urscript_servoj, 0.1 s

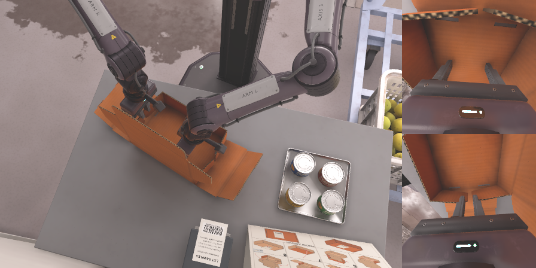R joints 94 26 -116 92 -65 2 75, 480 -114 78, 1 0 -100, 99 -15 1, 18. L joints 80 20 -110 76 -56 4 47, 503 48 16, -3 -21 -98, 99 -15 0, 79. Torso joints 771. Base. Camera 833 270 1119, -32 -17 -93, -42 91 -2
servoj([1.6360, 0.4454, -2.0332, 1.6076, -1.1345, 0.0338, 1.3106]) # right
rq_move(212) # right
servoj([1.3932, 0.3547, -1.9128, 1.3193, -0.9843, 0.0781, 0.8264]) # left
rq_move(73) # left
set_torso([0.771])
set_base([0.000, 0.000, 0.0000])

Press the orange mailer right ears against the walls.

servoj([1.6095, 0.4026, -2.0295, 1.5561, -1.1231, 0.0410, 1.3074]) # right
rq_move(204) # right
servoj([1.3756, 0.3468, -1.9225, 1.2993, -0.9681, 0.0767, 0.8155]) # left
set_torso([0.770])
set_base([0.000, 0.000, -0.0003])
